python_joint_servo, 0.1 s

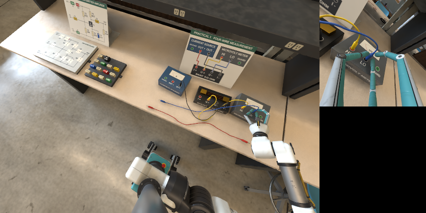R joints 127 87 -112 120 -131 45 -50, 668 -385 106, 90 0 -44, 8 -98 17, 19, tips 0 -19 199, 11 8 198, -13 8 198. Torso joints 232. Base. Camera 158 17 849, 32 18 -93, 48 -88 -1
arm.servo_j([2.210, 1.527, -1.946, 2.101, -2.278, 0.777, -0.877])
arm.gripper.move(0.019)
arm.move_thumb(0.000, -0.019, 0.199)
arm.move_index(0.011, 0.008, 0.198)
arm.move_middle(-0.013, 0.008, 0.198)
torso.move(0.232)
base.move(0.000, 0.000, 0.000)

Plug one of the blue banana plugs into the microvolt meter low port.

arm.servo_j([2.244, 1.405, -1.908, 1.842, -1.731, 0.957, -1.319])
arm.gripper.move(0.027)
arm.move_thumb(0.000, -0.022, 0.199)
arm.move_index(0.017, 0.010, 0.199)
arm.move_middle(-0.015, 0.009, 0.199)
